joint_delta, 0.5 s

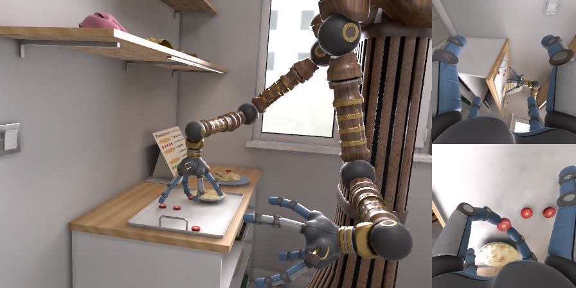R joints 20 49 -93 88 48 -86 118, 576 64 58, 0 0 -100, 68 -74 0, 27, tips 0 -23 163, 135 0 166, 0 24 163, -135 0 167. L joints 25 -14 64 96 88 -107 131, 239 561 142, 92 -31 -25, 39 62 67, 195, tips 0 110 179, 110 0 179, 0 -110 179, -110 0 179. Torso joints 518. Base. Camera 213 1417 512, 20 -97 -16, -98 -21 5

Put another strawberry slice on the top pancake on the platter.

R501504507511505486503497t500501499i499500500m500498499r501500500 Lm500500500 B500500500
